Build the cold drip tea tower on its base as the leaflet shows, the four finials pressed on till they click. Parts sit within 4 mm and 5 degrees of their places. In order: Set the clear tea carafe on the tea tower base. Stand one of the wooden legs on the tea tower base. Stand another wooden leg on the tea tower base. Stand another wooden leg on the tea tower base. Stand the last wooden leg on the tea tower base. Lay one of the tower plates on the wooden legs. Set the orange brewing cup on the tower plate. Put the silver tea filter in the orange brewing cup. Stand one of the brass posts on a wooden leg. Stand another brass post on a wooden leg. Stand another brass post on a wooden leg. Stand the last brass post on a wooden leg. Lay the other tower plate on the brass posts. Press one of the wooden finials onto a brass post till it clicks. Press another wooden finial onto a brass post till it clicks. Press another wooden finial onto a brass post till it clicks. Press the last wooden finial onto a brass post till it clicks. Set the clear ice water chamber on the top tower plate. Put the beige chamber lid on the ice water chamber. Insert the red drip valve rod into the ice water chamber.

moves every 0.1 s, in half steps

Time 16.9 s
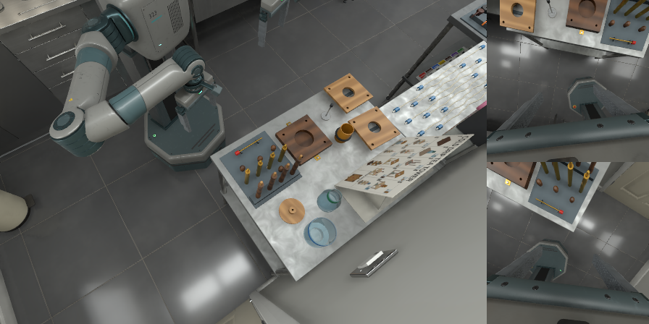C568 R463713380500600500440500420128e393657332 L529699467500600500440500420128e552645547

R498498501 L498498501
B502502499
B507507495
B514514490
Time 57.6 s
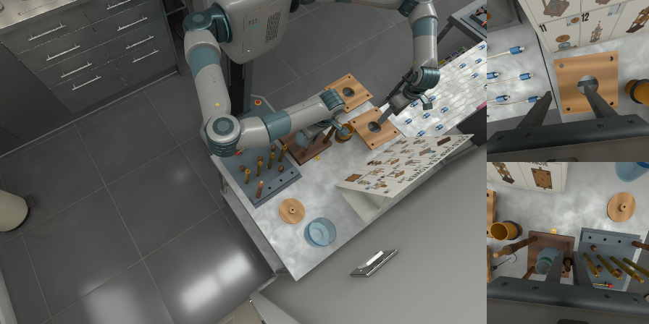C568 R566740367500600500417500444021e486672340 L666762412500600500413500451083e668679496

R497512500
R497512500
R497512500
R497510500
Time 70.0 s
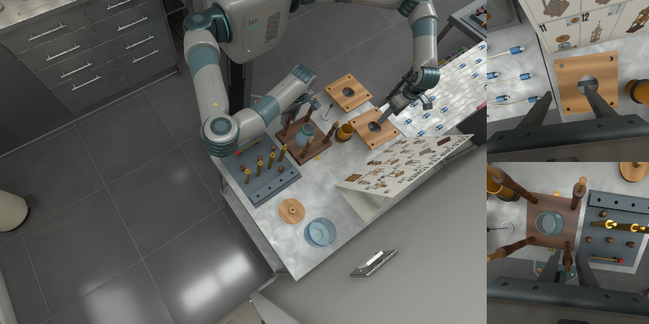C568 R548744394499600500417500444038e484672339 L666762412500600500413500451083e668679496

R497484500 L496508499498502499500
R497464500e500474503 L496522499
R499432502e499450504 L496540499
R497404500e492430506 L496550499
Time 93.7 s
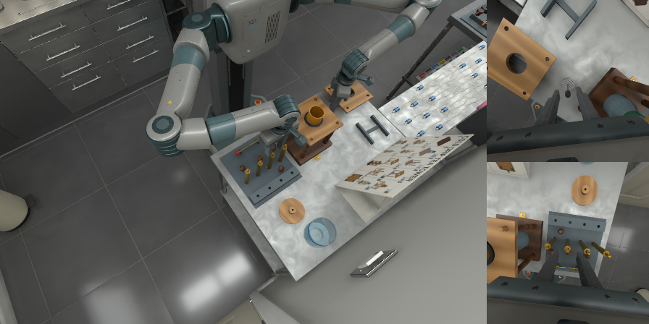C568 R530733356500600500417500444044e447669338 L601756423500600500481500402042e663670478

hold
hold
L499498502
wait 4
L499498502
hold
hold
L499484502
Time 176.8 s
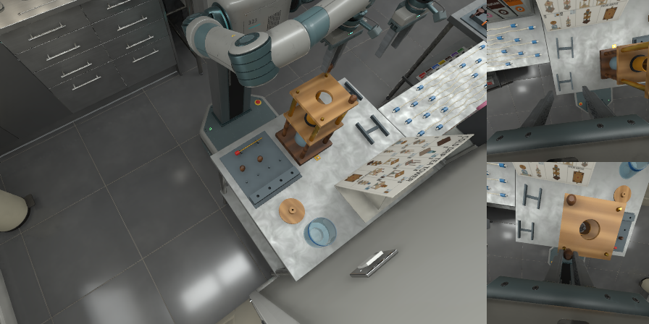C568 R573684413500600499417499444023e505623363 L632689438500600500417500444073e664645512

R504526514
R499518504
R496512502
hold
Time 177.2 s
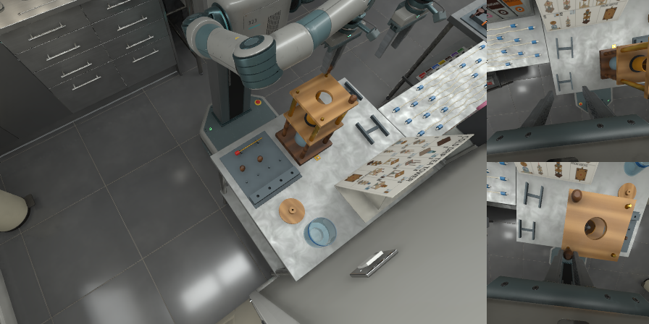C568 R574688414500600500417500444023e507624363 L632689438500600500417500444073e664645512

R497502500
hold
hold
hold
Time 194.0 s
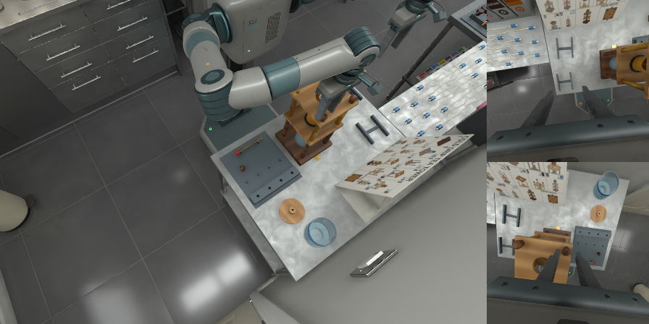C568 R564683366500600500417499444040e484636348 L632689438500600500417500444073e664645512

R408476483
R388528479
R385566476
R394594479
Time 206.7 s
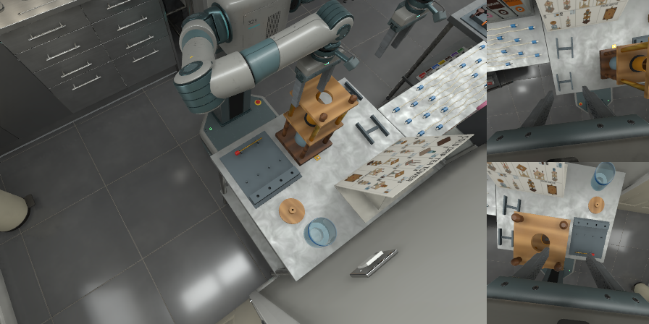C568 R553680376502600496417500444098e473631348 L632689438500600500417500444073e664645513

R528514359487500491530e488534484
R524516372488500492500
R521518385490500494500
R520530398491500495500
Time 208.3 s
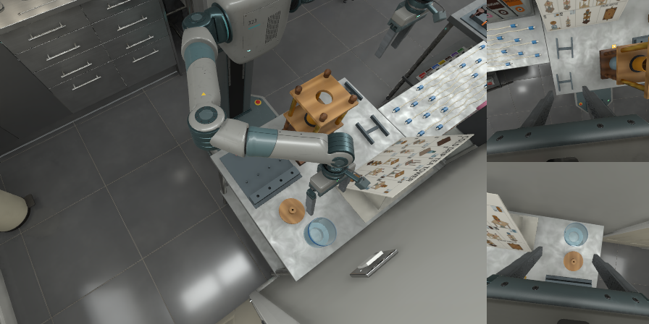C568 R570719301515596477417500444128e477661339 L632689438500600500417500444073e664645513

R524588394488500492500
R520588411
R515582431494500495500
R508564457495500496500
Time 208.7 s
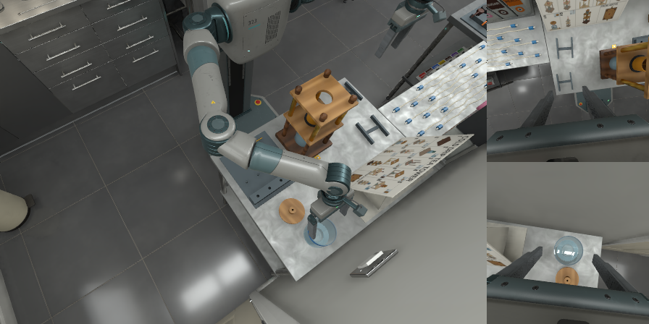C568 R573733286518595473417500444128e483670339 L632689438500600500417500444073e664645513

R503546479
R501528493
R498516499
hold
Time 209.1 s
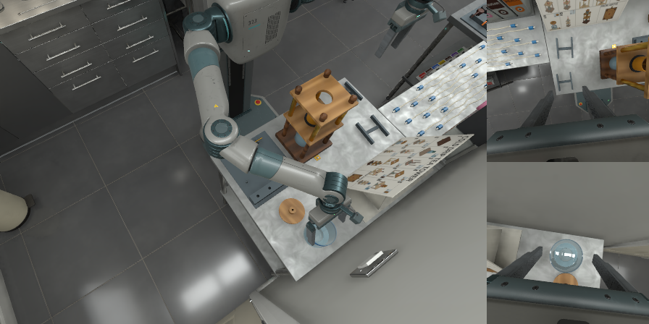C568 R574740283519594472417500444128e484674339 L632689438500600500417500444073e664645513

hold
hold
hold
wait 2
R499516502
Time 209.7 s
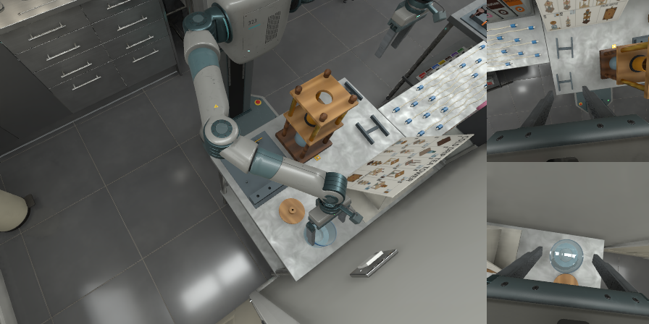C568 R574740283519594472417500444128e484674339 L632689438500600500417500444073e664645513

R499536502500502500500
R499564502
R499580502
R497574500
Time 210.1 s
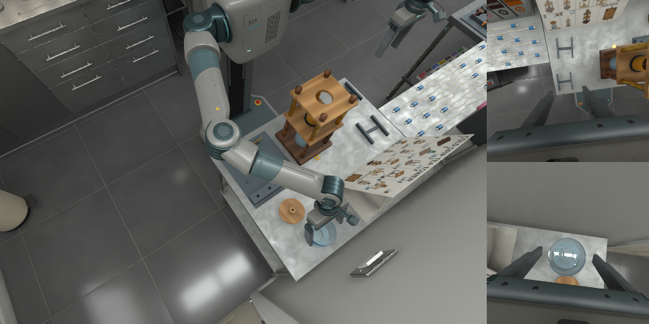C568 R574748283519594472417500444128e485678339 L632689438500600500417500444073e664645513

R497558500
R499532502
hold
hold
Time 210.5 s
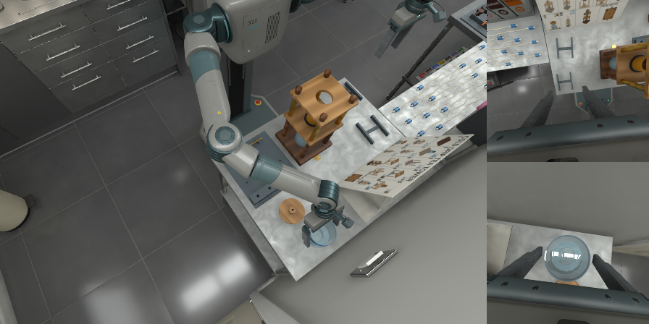C568 R574756282519594472417500444128e485682340 L632689438500600500417500444073e664645513

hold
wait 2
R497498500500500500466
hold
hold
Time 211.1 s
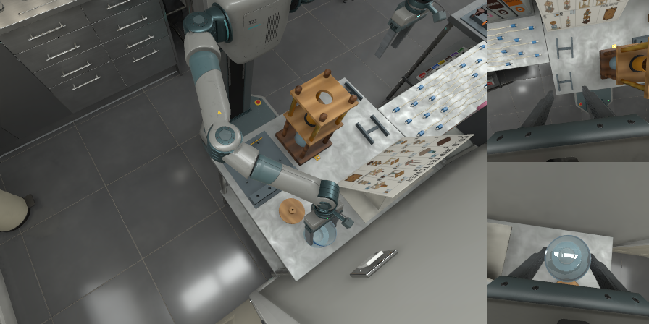C568 R574756282519594472417500444099e485683340 L632689438500600500417500444073e664645513

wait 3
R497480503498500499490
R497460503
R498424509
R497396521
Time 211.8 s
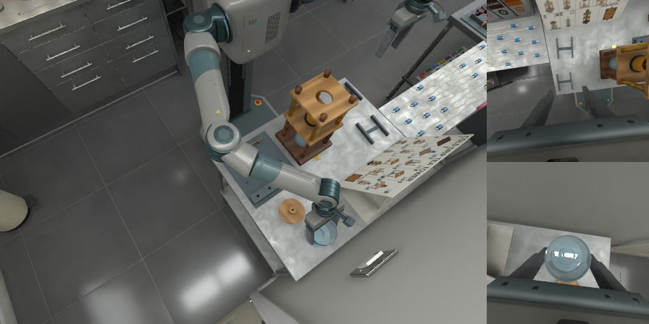C568 R574752283519594471417500444099e484680339 L632689438500600500417500444073e664645513

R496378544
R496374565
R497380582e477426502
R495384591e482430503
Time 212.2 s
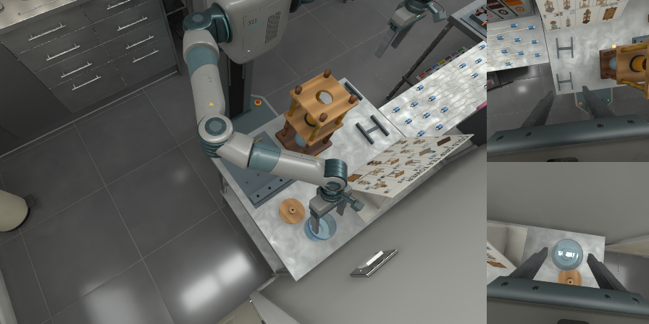C568 R574732291520593470417500444100e480669339 L632689438500600500417500444073e664645513

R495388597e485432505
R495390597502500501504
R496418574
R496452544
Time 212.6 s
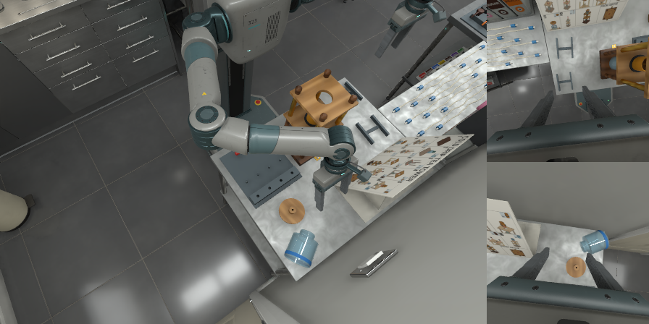C568 R574717304519593470417500445093e476658340 L632688438500600500417500444073e664645513

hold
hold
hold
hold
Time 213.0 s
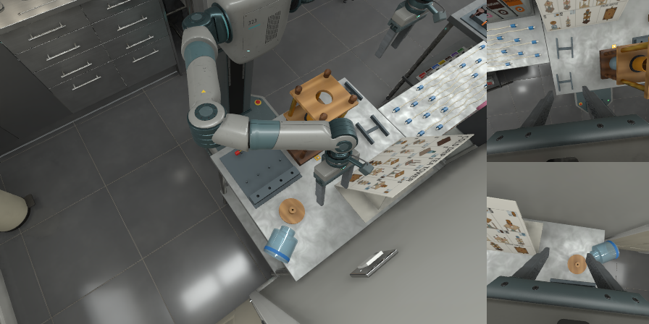C568 R574713308519594471417500445093e476657340 L632689438500600500417500444073e664645513

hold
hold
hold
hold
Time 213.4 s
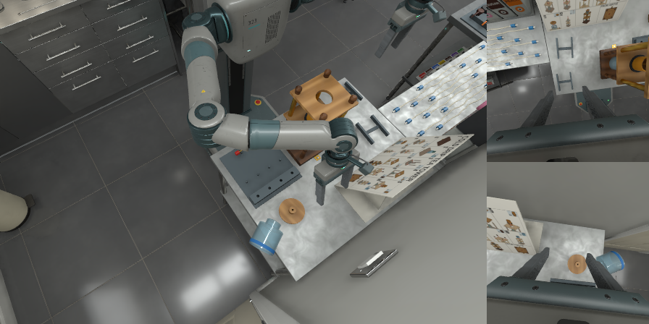C568 R573713308519594471417500445093e476657340 L632689438500600500417500444073e664645513

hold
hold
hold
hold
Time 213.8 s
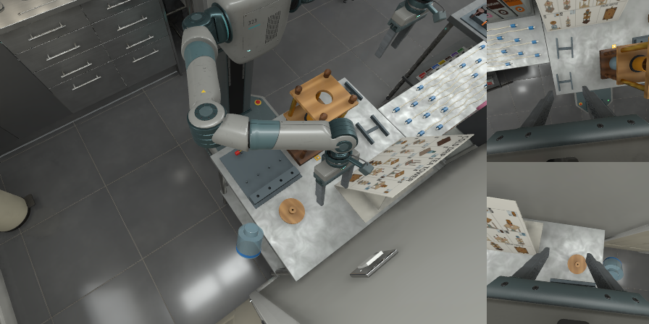C568 R573713308519594471417500445093e476657340 L632689438500600500417500444073e664645513

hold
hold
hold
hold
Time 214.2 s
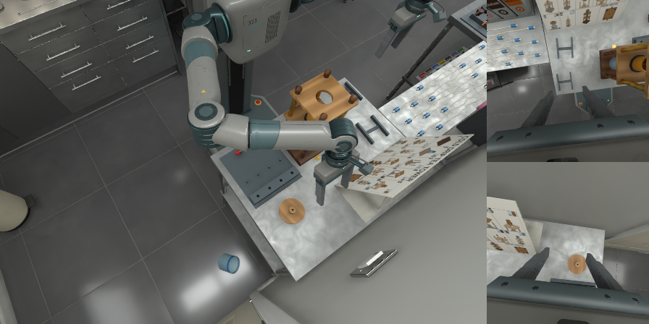C568 R573713308519594471417500445093e476657340 L632689438500600500417500444073e664645513

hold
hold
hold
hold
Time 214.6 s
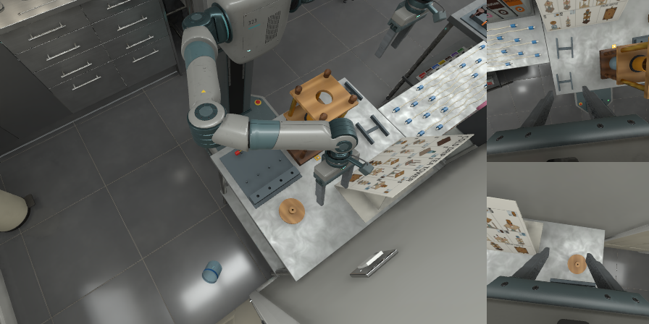C568 R573713308519594471417500445093e476657340 L632689438500600500417500444073e664645513

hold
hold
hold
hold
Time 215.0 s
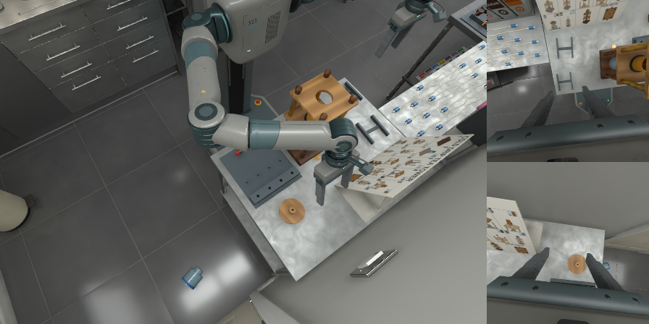C568 R573713308519594471417500445093e476657340 L632689438500600500417500444073e664645513

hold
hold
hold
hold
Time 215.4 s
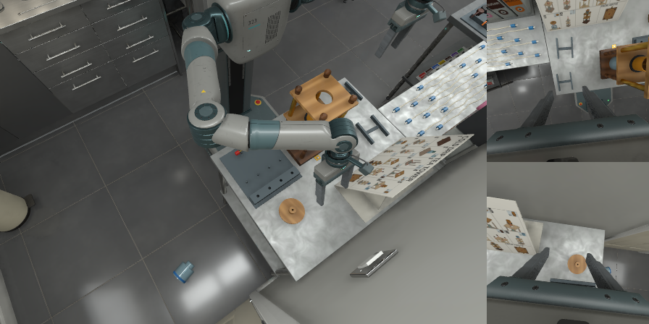C568 R573713308519594471417500445093e476657340 L632689438500600500417500444073e664645513

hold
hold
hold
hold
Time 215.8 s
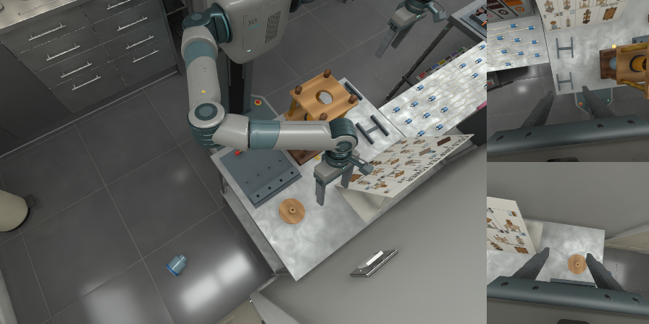C568 R573713308519594471417500445093e476657340 L632689438500600500417500444073e664645513

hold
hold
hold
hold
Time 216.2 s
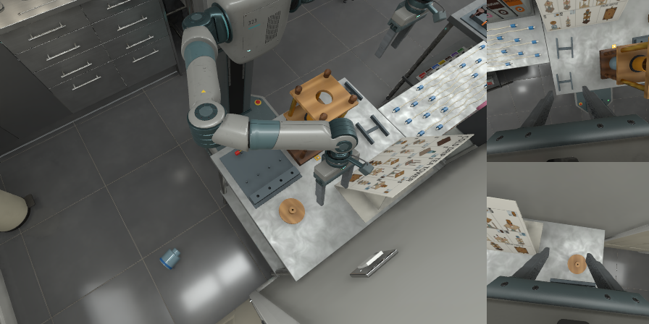C568 R573713308519594471417500445093e476657340 L632689438500600500417500444073e664645513

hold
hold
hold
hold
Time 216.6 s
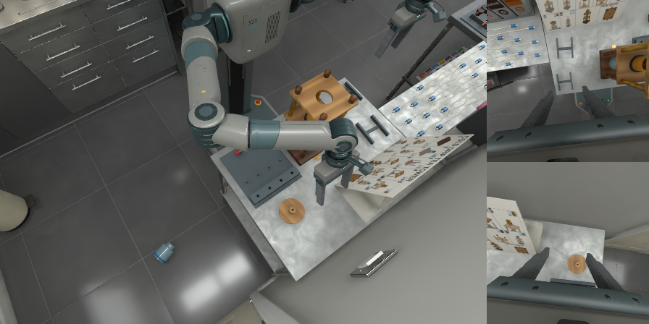C568 R573713308519594471417500445093e476657340 L632689438500600500417500444073e664645513

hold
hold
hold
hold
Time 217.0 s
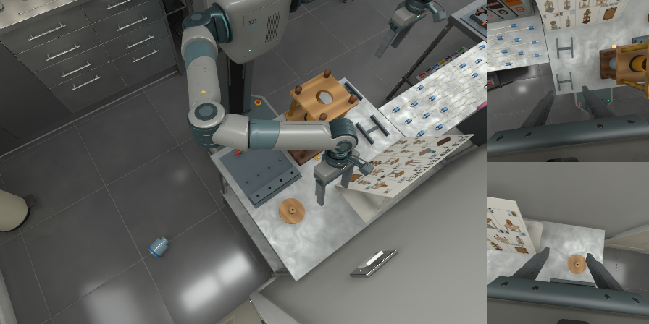C568 R573713308519594471417500445093e476657340 L632689438500600500417500444073e664645513

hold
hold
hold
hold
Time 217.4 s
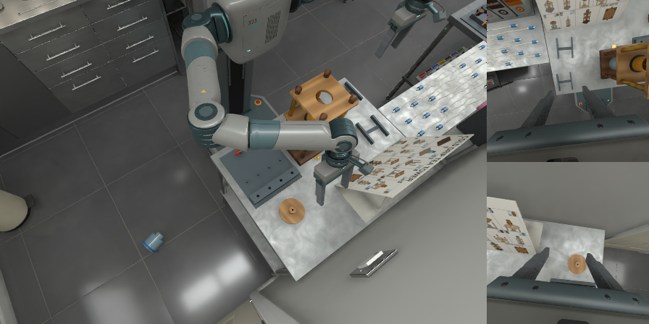C568 R573713308519594471417500445093e476657340 L632689438500600500417500444073e664645513

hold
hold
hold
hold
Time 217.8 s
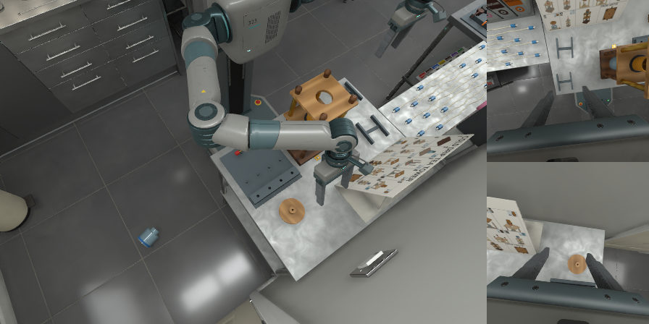C568 R573713308519594471417500445093e476657340 L632689438500600500417500444073e664645513

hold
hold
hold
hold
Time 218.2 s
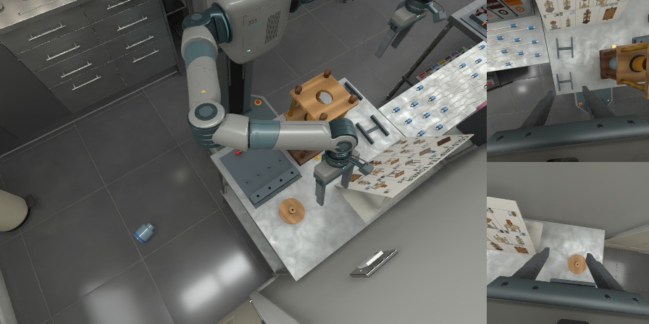C568 R573713308519594471417500445093e476657340 L632689438500600500417500444073e664645513

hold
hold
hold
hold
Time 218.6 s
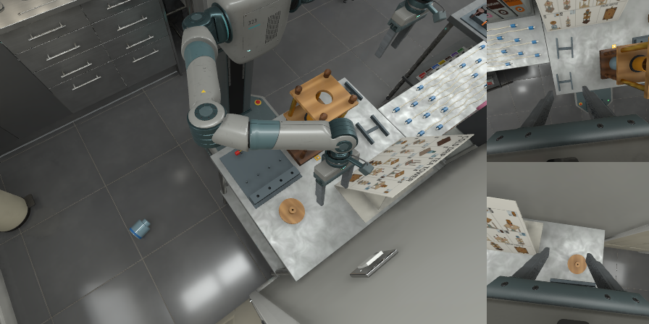C568 R573713308519594471417500445093e476657340 L632689438500600500417500444073e664645513

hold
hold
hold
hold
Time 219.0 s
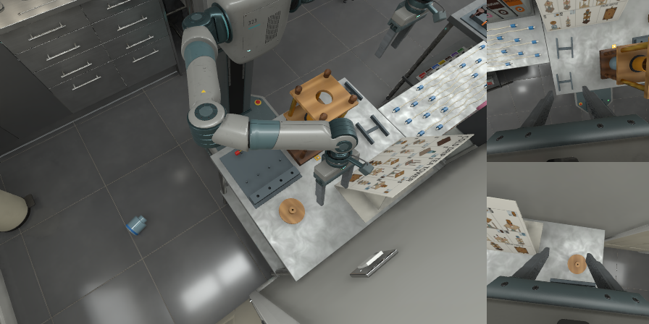C568 R573713308519594471417500445093e476657340 L632689438500600500417500444073e664645513

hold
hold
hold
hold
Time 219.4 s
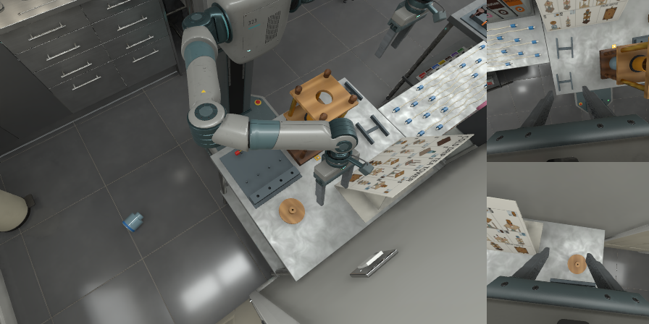C568 R573713308519594471417500445093e476657340 L632689438500600500417500444073e664645513

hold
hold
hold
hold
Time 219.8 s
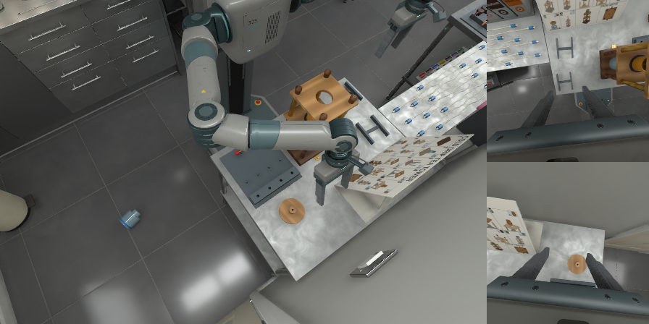C568 R573713308519594471417500445093e476657340 L632689438500600500417500444073e664645513

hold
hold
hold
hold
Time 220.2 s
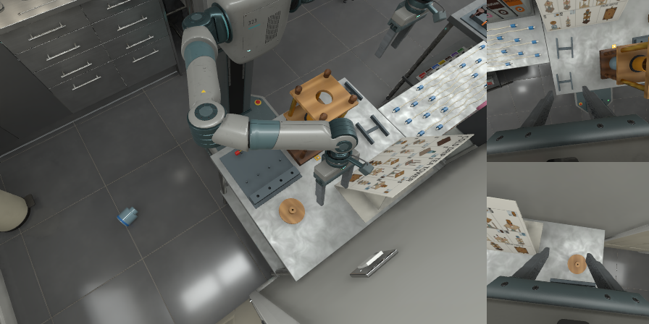C568 R573713308519594471417500445093e476657340 L632689438500600500417500444073e664645513

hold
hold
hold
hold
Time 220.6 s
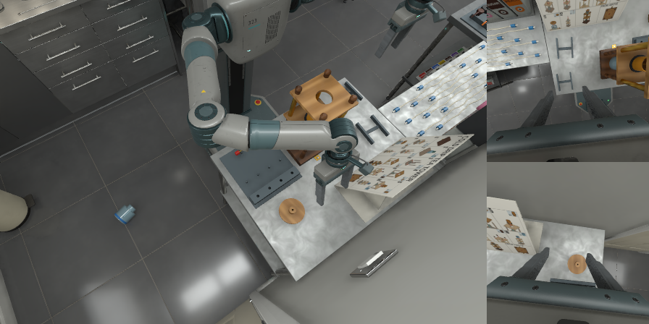C568 R573713308519594471417500445093e476657340 L632689438500600500417500444073e664645513

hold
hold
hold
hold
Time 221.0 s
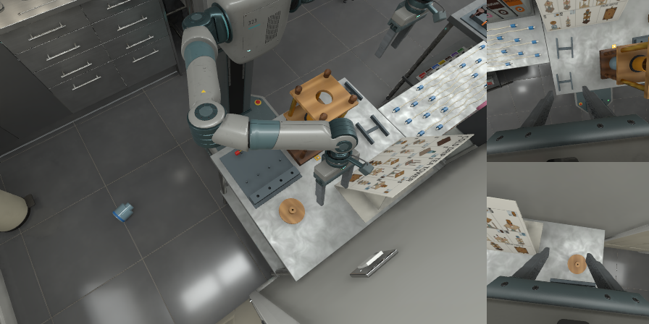C568 R573713308519594471417500445093e476657340 L632689438500600500417500444073e664645513

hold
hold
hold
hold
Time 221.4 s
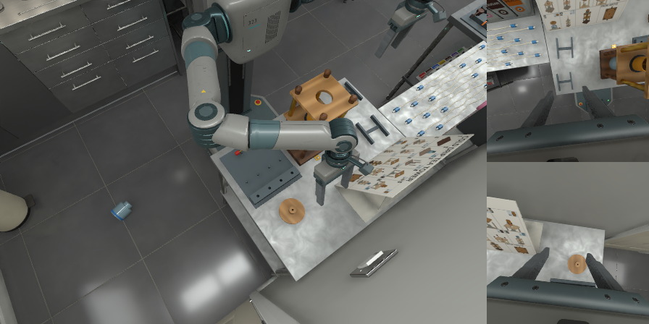C568 R573713308519594471417500445093e476657340 L632689438500600500417500444073e664645513

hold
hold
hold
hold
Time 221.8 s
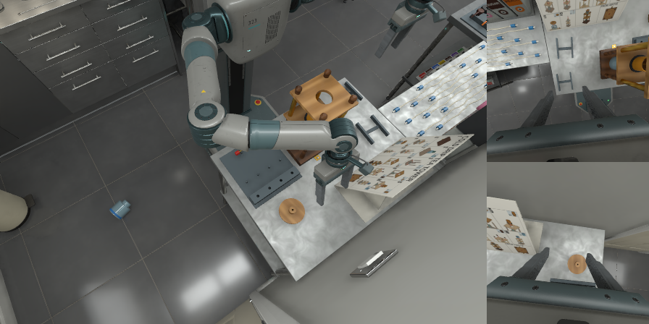C568 R573713308519594471417500445093e476657340 L632689438500600500417500444073e664645513

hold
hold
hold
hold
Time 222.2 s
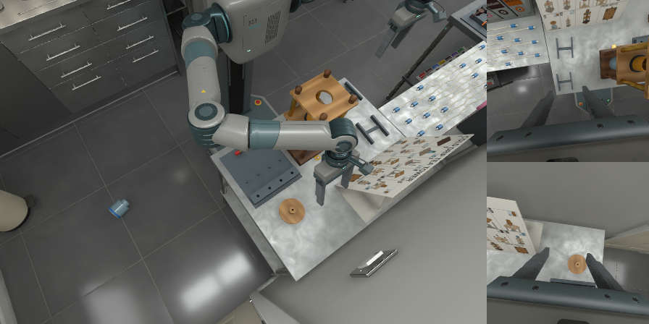C568 R573713308519594471417500445093e476657340 L632689438500600500417500444073e664645513

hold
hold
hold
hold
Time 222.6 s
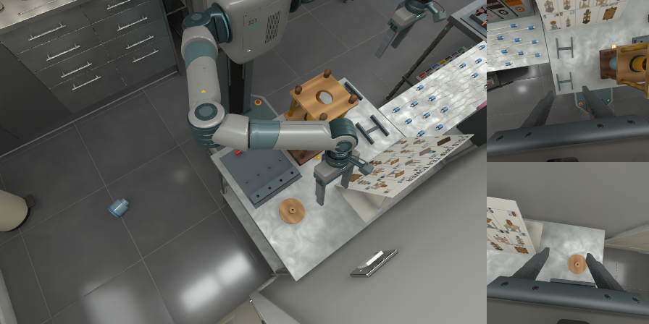C568 R573713308519594471417500445093e476657340 L632689438500600500417500444073e664645513

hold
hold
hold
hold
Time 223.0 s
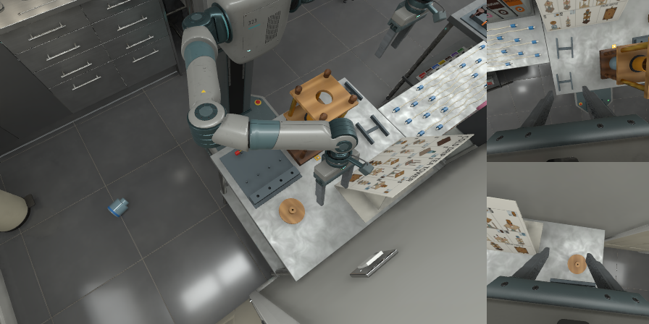C568 R573713308519594471417500445093e476657340 L632689438500600500417500444073e664645513

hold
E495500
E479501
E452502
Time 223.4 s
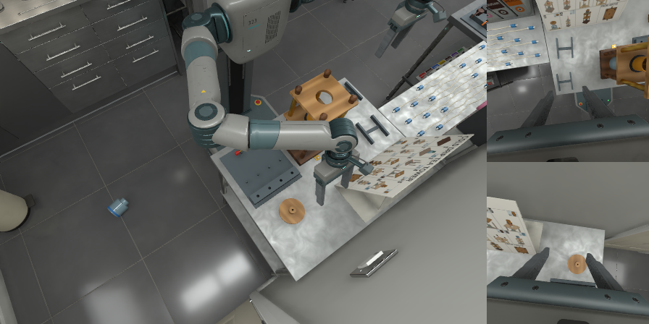C568 R574713308519594471417500445093e476657340 L632689438500600500417500444073e664645513

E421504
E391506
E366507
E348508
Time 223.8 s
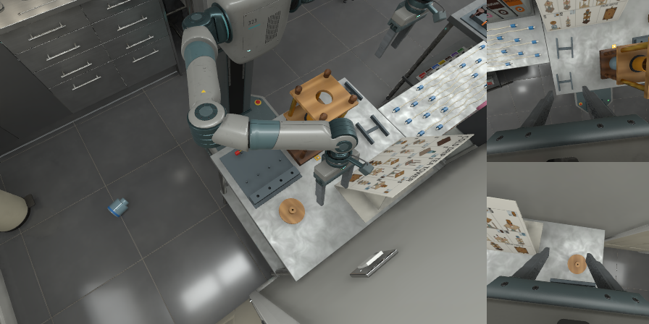C568 R573713308519594471417500445093e476657340 L632689438500600500417500444073e664645513

E337508
E334508
E339508
E353507
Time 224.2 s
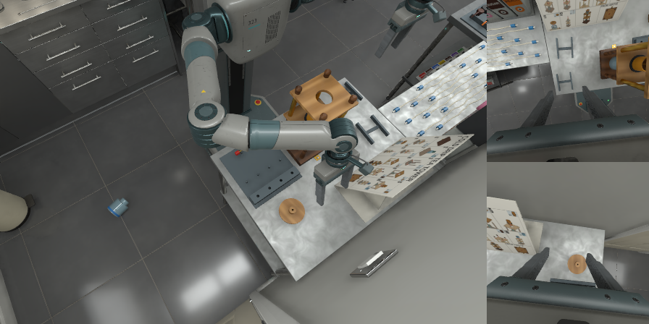C568 R573713308519594471417500445093e476657340 L632689438500600500417500444073e664645513

E374506
E402505
E435504
hold
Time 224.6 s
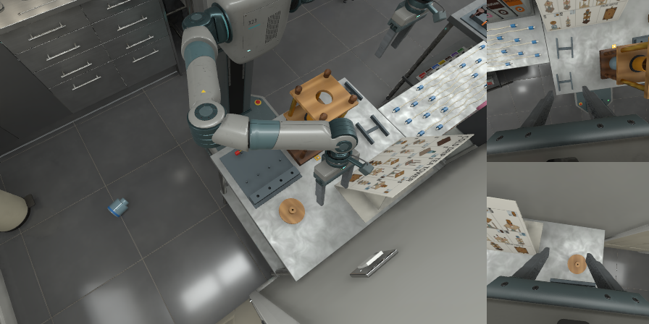C568 R573713308519594471417500445093e476657340 L632689438500600500417500444073e664645513

hold
hold
hold
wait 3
R487502510504504501534 L489496514
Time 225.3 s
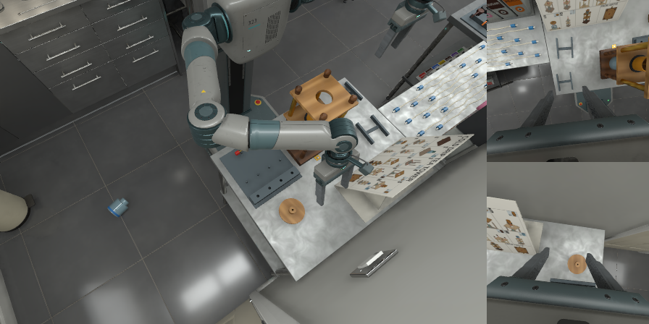C568 R573713308519594471417500445093e476657340 L632689438500600500417500444073e664645513

R474508518510508500500 L477496533
R450518535522514501500 L457492563
R431524550532520502500 L439488589
R417530562538526504500 L427486605e495496562
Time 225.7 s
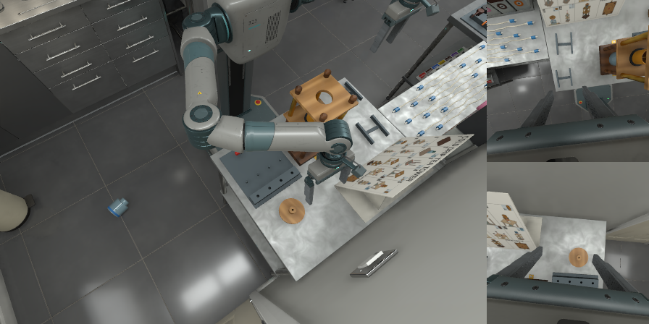C568 R569715311517596477414503449127e472658339 L628688443500600500417500444073e664645518

R409532566540528503500 L426486609e492494562
R408534568543528503500 L438490591e493494552
R408534568545528504500 L453494567
R409534569545530504500 L474496538
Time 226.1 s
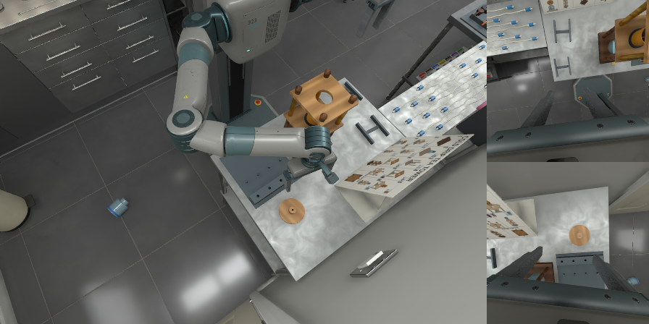C568 R553721323513599499407512466127e461663338 L617686460501600499417500444073e662644527

R409534569545530504500
R409532569545530504500 L494498508
R409530569545528504500e418532508
R409530569545528504500
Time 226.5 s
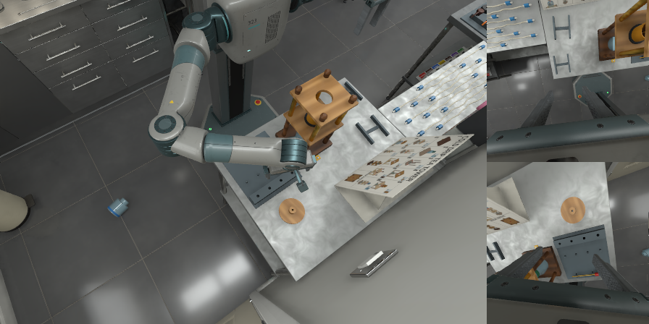C568 R541726332513598518403516484127e447669338 L615686462500600500417500444073e662644528

R411530570543528503500
R412530569543528503500
R413528567543528503500
R413528567544528506500
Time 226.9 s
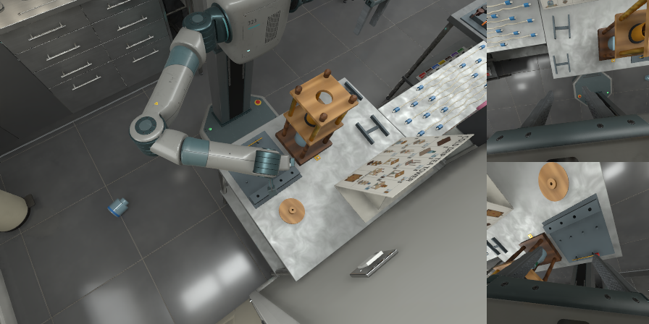C568 R525732344516590541401515505127e432675341 L615686463500600500417500444073e662644528

R413526567545528504500
R415526568545528504500 L499498502
R416526567543528503500e407528542
R417524565542528505500e413524544
